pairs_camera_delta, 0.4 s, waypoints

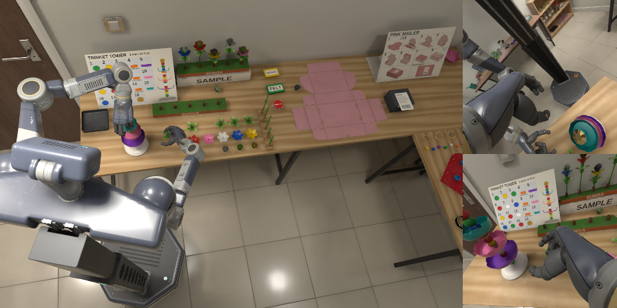R -321 -80 1680, -81 17 56, 9 -91 40, 32, tips 15 14 124, 15 80 125, 6 44 74, -9 40 66, -21 39 59. L -442 -116 1433, -9 40 91, 6 -91 40, 44, tips 15 -17 124, 24 -76 125, 7 -76 125, -10 -40 66, -22 -39 59. Base. Camera 1685, 8 -40 -91

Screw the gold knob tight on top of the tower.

done
